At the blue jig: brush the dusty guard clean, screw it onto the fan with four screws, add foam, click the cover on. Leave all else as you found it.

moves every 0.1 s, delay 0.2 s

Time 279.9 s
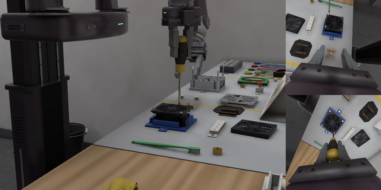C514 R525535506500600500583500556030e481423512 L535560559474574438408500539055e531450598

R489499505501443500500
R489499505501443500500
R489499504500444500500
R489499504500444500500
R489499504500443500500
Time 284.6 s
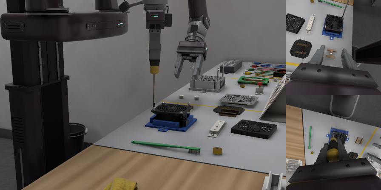C514 R508537513500600500508500600030e473419516 L535560559474574438408500539055e532450598

R499501500500523500500
R499501500499536500500
R499501500499550500500
R498501499500557500500
R498501499500558499500
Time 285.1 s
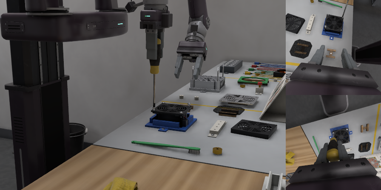C514 R508537513500600500562500578030e474419516 L535560559474574438408500539055e532450598

R498501500500559500500
R499501500499559500500
R499501500499559500500
R498501500500559500500
R498501499500559500500
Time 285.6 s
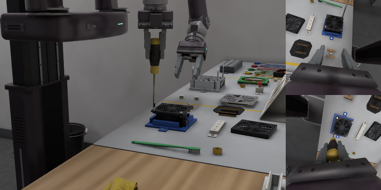C514 R508537513500600500598500482030e474419516 L535560559474574438408500539055e532450598

R498501500500559500500
R498501500499559500500
R499500500499554500500
R499499500500531500500
R499497500500507500500
